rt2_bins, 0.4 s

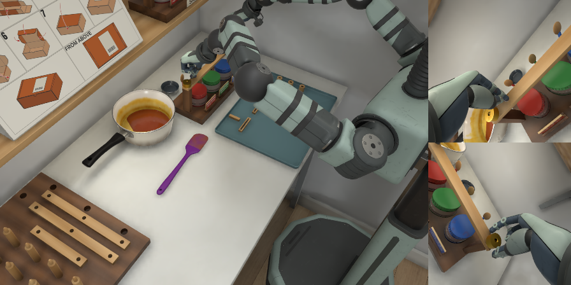R 686 -73 151, -1 0 -100, 90 43 -1, 11, tips -3 22 105, 28 53 106, 6 37 58, -8 34 53. L 651 166 145, 1 0 -100, -99 -16 -1, 0, tips 7 -43 102, 15 -36 103, 5 -36 61, -8 -34 55. Base. Camera -48 888 971, 42 -50 -76, -74 -67 3

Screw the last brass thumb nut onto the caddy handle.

0 128 128 128 128 128 128 255 136 133 128 123 122 126 128 128 128 128 128 128 128 128 128 128 128 128 255 128 128 128 128 128 128 128 128 128 128 128 128 128 128 128
